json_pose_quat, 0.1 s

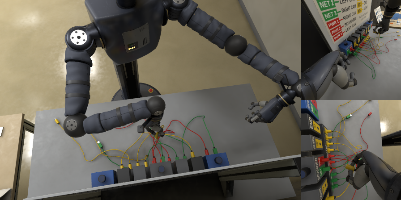R 504 -100 226, 65 21 -73, -63 -40 -67, 3, tips 18 34 106, 18 59 108, 7 45 62, -10 43 56, -22 42 50. L 620 291 297, -41 -24 -88, -52 86 0, 16, tips 17 -25 106, 17 -69 107, 7 -44 74, -10 -40 66, -22 -40 59. Base. Camera 665 -243 1108, -35 21 -91, 49 87 1
{"right": {"position": [0.504, -0.100, 0.226], "rotation": [0.274, -0.801, 0.474, -0.241], "gripper": 0.003, "thumb": [0.018, 0.034, 0.106], "index": [0.018, 0.059, 0.108], "middle": [0.007, 0.045, 0.062], "ring": [-0.010, 0.043, 0.056], "little": [-0.022, 0.042, 0.050]}, "left": {"position": [0.620, 0.291, 0.297], "rotation": [0.235, 0.260, -0.934, 0.066], "gripper": 0.016, "thumb": [0.017, -0.025, 0.106], "index": [0.017, -0.069, 0.107], "middle": [0.007, -0.044, 0.074], "ring": [-0.010, -0.040, 0.066], "little": [-0.022, -0.040, 0.059]}, "base": [0.000, 0.000, 0.000]}

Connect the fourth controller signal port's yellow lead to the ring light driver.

{"right": {"position": [0.519, -0.085, 0.219], "rotation": [0.283, -0.832, 0.403, -0.256], "gripper": 0.000, "thumb": [0.018, 0.036, 0.104], "index": [0.019, 0.052, 0.104], "little": [-0.022, 0.042, 0.051]}, "left": {"index": [0.017, -0.068, 0.107], "little": [-0.021, -0.040, 0.058]}}
